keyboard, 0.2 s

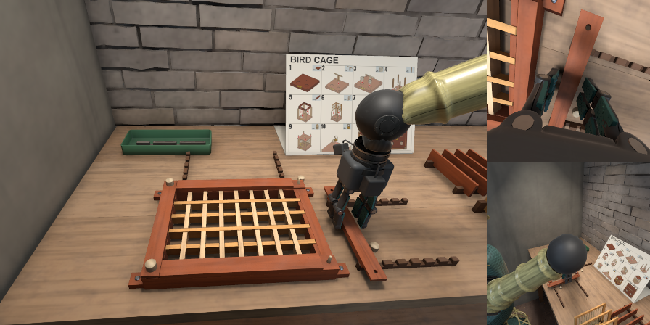R 242 414 416, 0 100 0, 100 0 8, 44. Camera 450, 2 57 82, 100 -4 0

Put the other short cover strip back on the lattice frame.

> x40
